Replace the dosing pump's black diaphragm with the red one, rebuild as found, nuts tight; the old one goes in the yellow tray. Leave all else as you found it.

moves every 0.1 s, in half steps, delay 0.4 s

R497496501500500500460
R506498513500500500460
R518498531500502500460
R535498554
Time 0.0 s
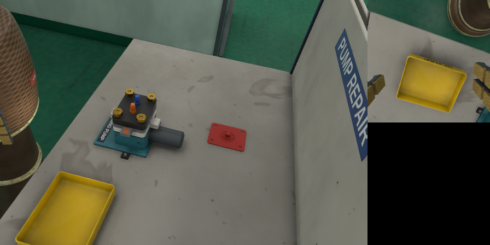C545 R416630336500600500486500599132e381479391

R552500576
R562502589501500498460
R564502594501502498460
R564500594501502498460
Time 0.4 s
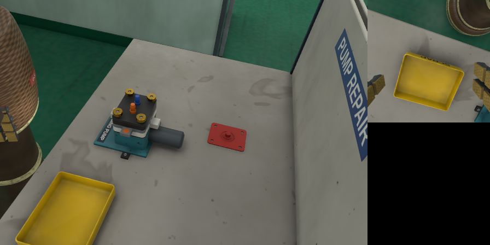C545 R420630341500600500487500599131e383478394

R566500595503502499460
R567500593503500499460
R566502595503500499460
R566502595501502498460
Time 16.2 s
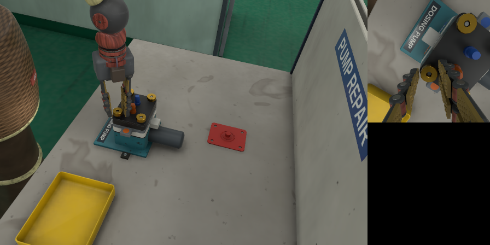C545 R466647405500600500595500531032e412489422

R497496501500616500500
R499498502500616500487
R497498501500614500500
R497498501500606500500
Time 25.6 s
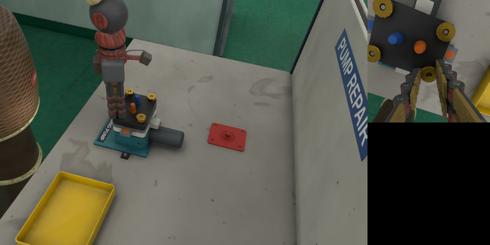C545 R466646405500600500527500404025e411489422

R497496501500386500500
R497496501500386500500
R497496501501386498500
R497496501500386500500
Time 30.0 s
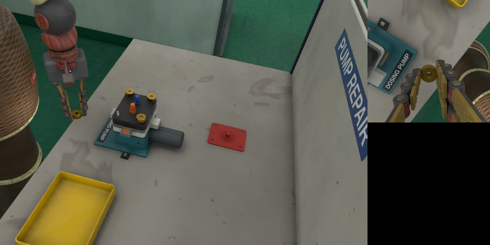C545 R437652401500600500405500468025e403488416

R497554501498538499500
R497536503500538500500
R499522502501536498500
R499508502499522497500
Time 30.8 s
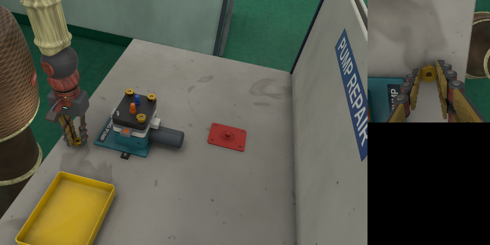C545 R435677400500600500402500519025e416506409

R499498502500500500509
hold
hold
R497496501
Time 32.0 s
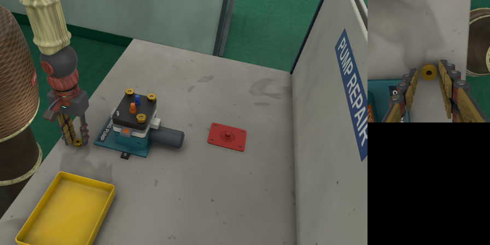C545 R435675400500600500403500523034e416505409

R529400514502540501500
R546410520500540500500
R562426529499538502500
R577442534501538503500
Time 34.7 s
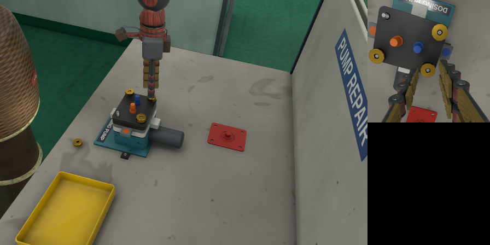C545 R488641424500600500491500600034e420491433

R501520498500512500500
R501522498
R501514498
R498510499
R496510500
hold
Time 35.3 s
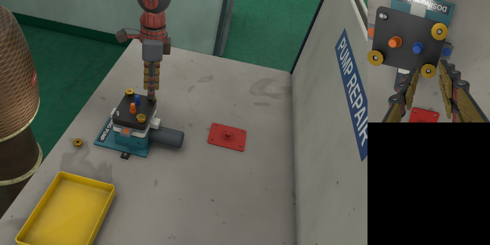C545 R488644423500600500496500600034e422494433

R497500501
R497498501500500500480
hold
hold
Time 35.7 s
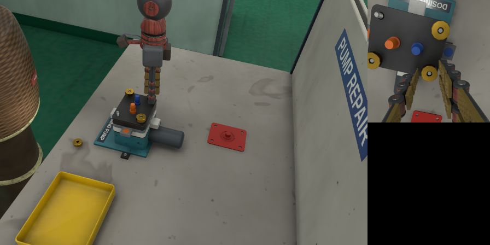C545 R488647423500600500496500600034e423495433

hold
hold
hold
hold
hold
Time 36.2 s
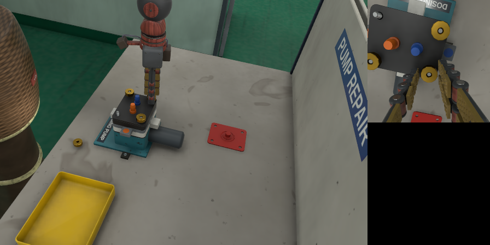C545 R488647423500600500496500600029e424495433

hold
hold
R497496501500456500500
R497496501500414500500
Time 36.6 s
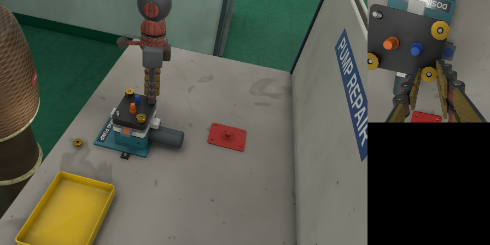C545 R489647423500600500496500600025e424495433

R497496501500394500500
R498496499500392500500
R498496499500392500500
R498496499500392500500
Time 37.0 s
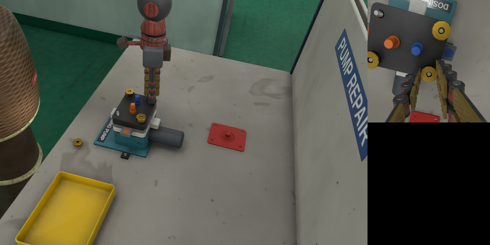C545 R489647423500600500485500599025e424495433

R498496499500392500500
R498496499500392500500
R498496499500392500500
R498496499500392500500
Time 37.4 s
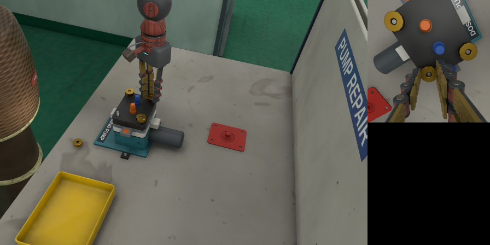C545 R489647424500600499415500552025e423495433

R498496499500392500500
R498496499500392500500
R498496499500392500500
R498496499500400500510
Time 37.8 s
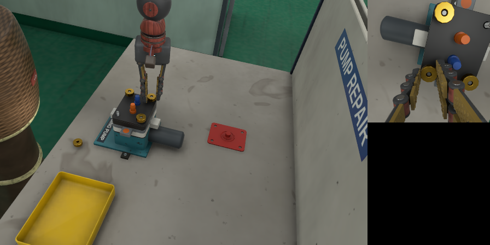C545 R488647424500600500403500477025e423495433

R498496499500436500507
R498496499500474500500
hold
hold
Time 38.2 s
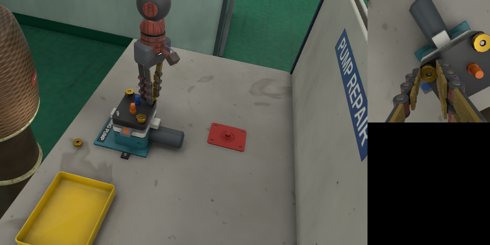C545 R488647424500600500447500415025e423495433

hold
R497496501
hold
hold
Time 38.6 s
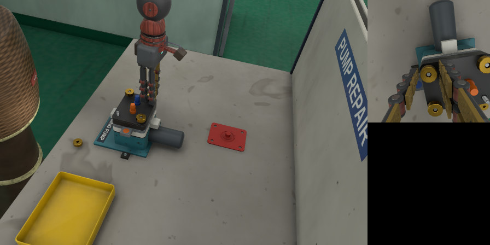C545 R489647423500600500464500407035e423495433

R498498499500546500500
R498498499500592500500
R497498501500614500500
R497496501500616500500
R498496499500616500500
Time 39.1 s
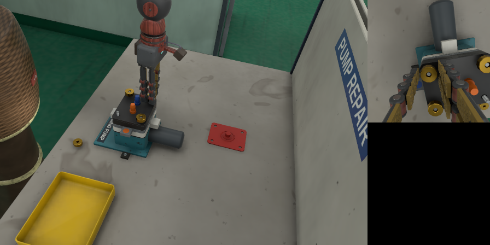C545 R488646424500600500464500407032e423495433

R498496499500614500500
R498498499500614500500
R497498501500616500500
R497496501500616500500
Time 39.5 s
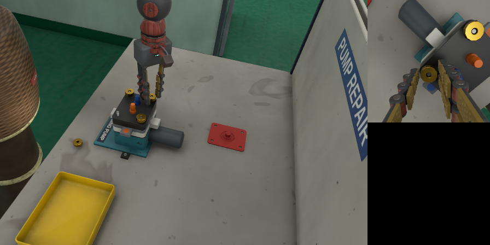C545 R488647424500600500411500455032e423495433

R497496501500614500500
R498496499500614500500
R498498499500616500500
R498496499500616500500
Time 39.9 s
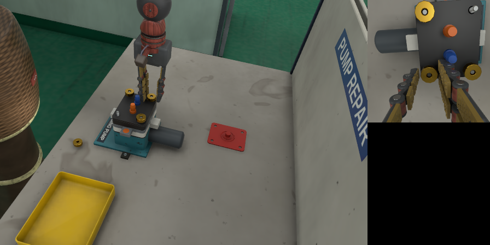C545 R489647423500600500411500545032e423495433

R497498501500614500500
R497496501500614500500
R496498500500614500500
R498496499500616500500
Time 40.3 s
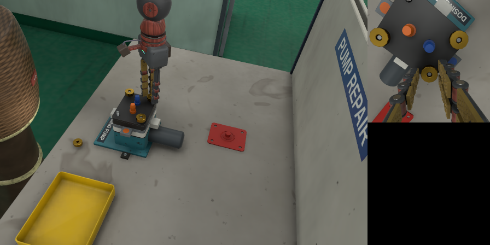C545 R489647423500600500474500596032e423495433

R497496501500616500500
R497496501500616500500
R497498501500614500500
R498498499500614500500
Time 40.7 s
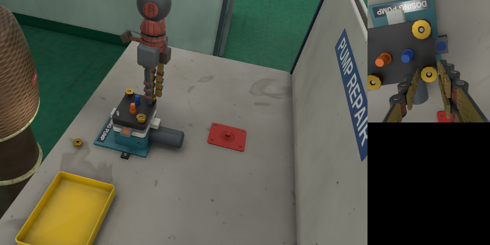C545 R488647423500600500544500590032e423495433

R498496499500614500500
R497496501500616500500
R497496501500616500500
R497498501500614500500
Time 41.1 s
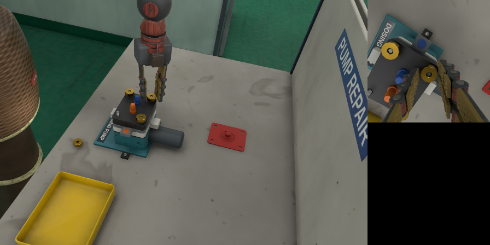C545 R488647423500600500596500527032e423495433

R497498501498614499487
R497498501498616499500
R497496501500608500500
R498496499500568500500
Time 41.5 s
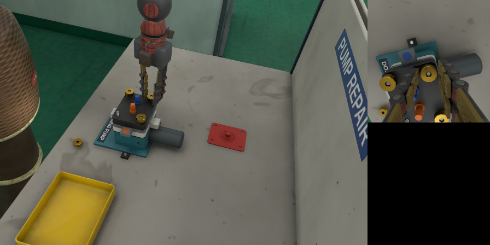C545 R488647423500600500585500447032e423496433

R498496499500526500500
R501496498
hold
R501496498499500497493
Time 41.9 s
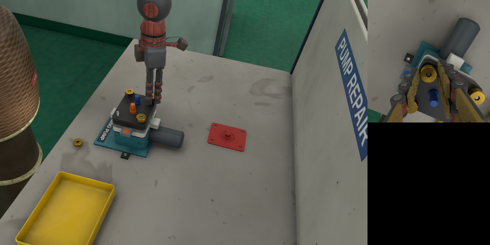C545 R488647423500600500520500402028e423496433

hold
hold
R499496497500452500500
R499496497500406500500
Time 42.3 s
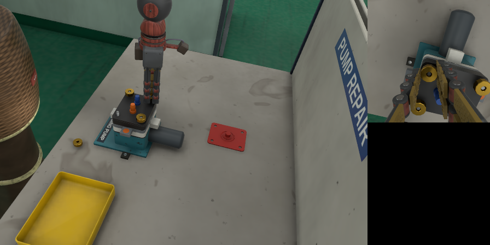C545 R488647424499600500508500400025e423496433

R499496497500384500500
R501496498501384498500
R500496500501384498500
R500496500501382498500
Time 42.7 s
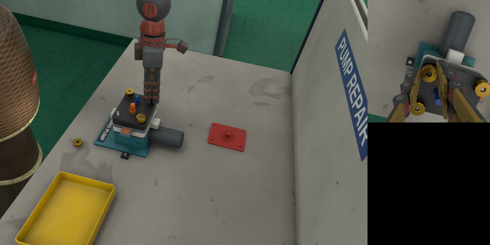C545 R488647424500600500529500404025e423496433

R500496500500382500500
R498496499500384500500
R498496499501386498500
R498496499501384498500
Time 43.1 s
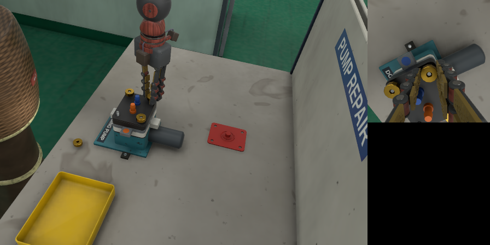C545 R488647423500600500585500447025e423496433

R497496501501384498500
R497496501500384500500
R497496501500386500500
R497496501500386500500
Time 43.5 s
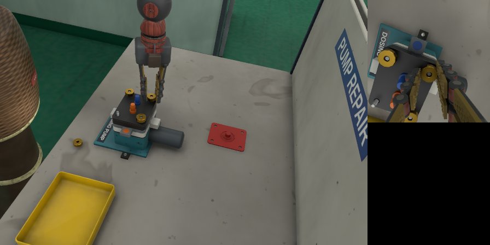C545 R488647423500600500593500538025e423496432

R497496501500384500500
R496496500500384500500
R496496500500384500500
R496496499500386500500
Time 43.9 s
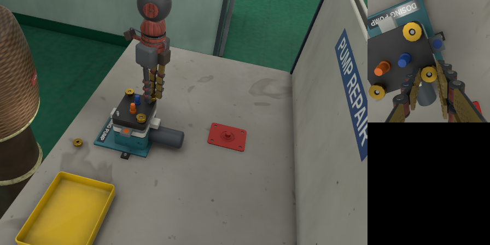C545 R489647423500600500544500590025e423496433

R496496499500386500500
R496496499500384500500
R496496499500384500500
R496496499500384500500
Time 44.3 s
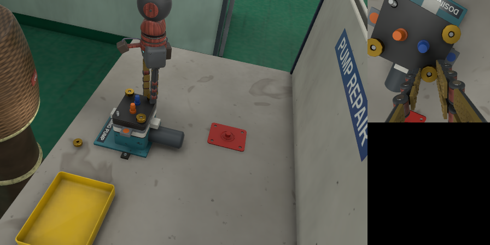C545 R489647423500600500453500588025e423496433

R496496499500386500500
R496496499498386499500
R497496497498384499500
R497496497500384500500
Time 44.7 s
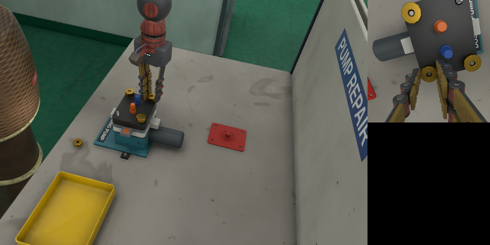C545 R489647424500600500406500535025e423496433

R497496497500384500500
R497496497500392500510
R499496497499430497507
hold
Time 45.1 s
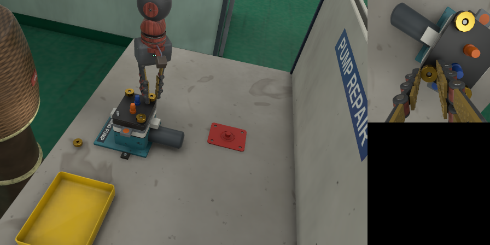C545 R488647424500600500417500445025e423496433

R499496497500496500500
hold
hold
hold
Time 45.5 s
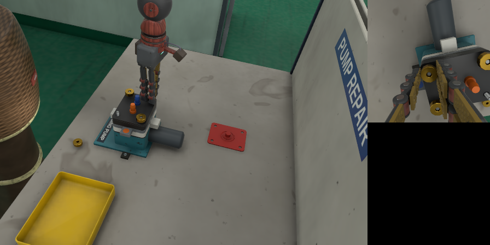C545 R488647424500600500463500407025e423496433

hold
hold
hold
R498496499500546500500
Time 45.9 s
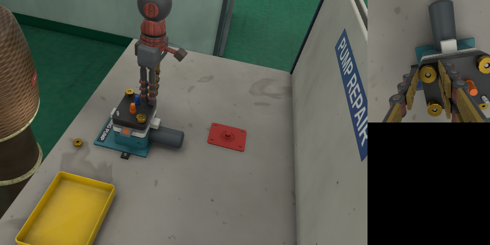C545 R489647423500600500464500407032e423496433

R498496499500592500500
R497498501498614499500
R497498501498616499500
R497496501500616500500
R498496499500614500500
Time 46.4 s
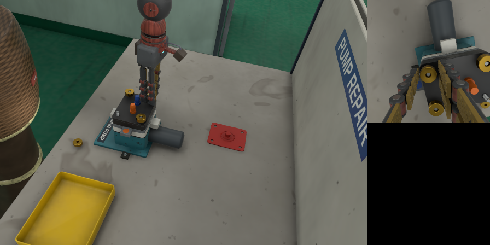C545 R489646423500600500445500416032e423496432

R498498499500614500500
R497498501500616500500
R497496501500616500500
R497496501500614500500
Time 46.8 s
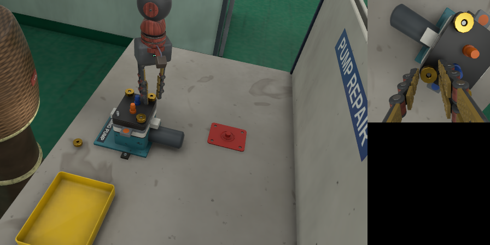C545 R488646423500600500401500484032e423496433

R498498499500614500500
R498498499500616500500
R498498499500616500500
R497496501500614500500
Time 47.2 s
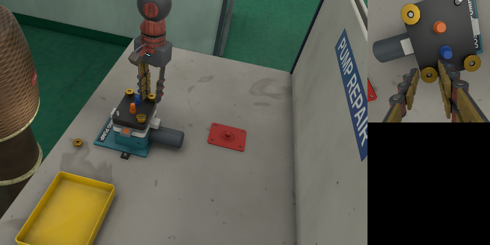C545 R489647423500600500422500563032e423496433

R496496500500614500500
R496496500500614500500
R497498501500616500500
R497498501500616500500
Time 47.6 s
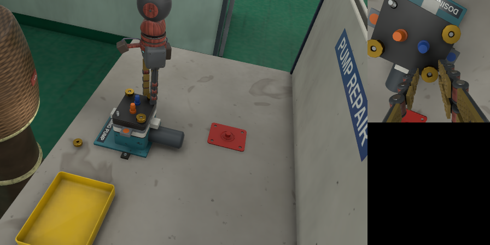C545 R489647423500600500484500599032e423496433

R497498501500616500500
R497496501500614500500
R497496501500614500500
R497496501500614500500
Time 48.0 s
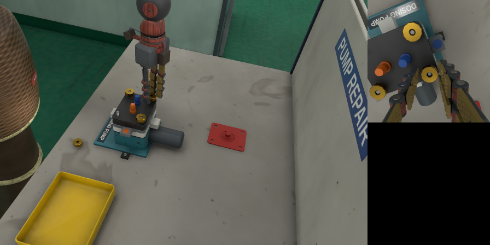C545 R488647423500600500562500579032e423496433

R498498499500616500500
R498498499500616500500
R497496501500616500500
R497496501500614500487
